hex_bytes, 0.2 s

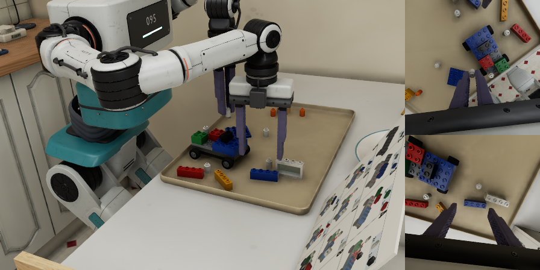R 99 481 852, -1 100 0, 95 1 -31, 74. L 30 447 1023, 0 100 1, -87 1 -50, 14. Base. Camera 1310, -3 45 89, 100 7 0

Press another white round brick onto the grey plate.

7DD8348307F580D7DB6CF8D0A0980D7FD7FC514FF3800800800
